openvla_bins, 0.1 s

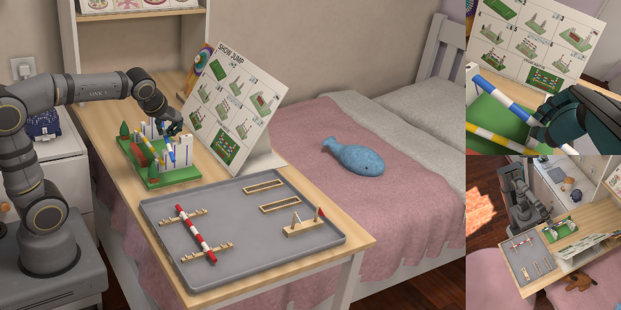R -186 -64 1352, -31 60 73, 92 1 38, 7, tips 12 29 104, 20 48 105, 5 49 105. Base. Camera 796, 7 -85 -52

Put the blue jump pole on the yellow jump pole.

123 125 136 126 131 114 0 129 128 128 128 128 128 128 128 128 128 128 128
